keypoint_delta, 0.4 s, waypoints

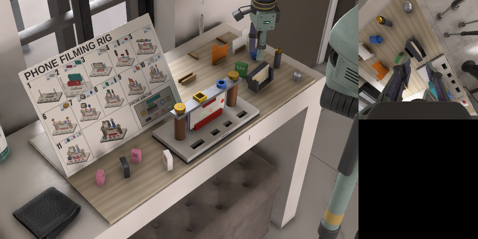R 232 870 1250, 0 100 0, 15 0 -99, 37. Base. Camera 1039, 0 68 74, 100 0 0

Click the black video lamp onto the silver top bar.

R515515515476500493524501511 B500500500
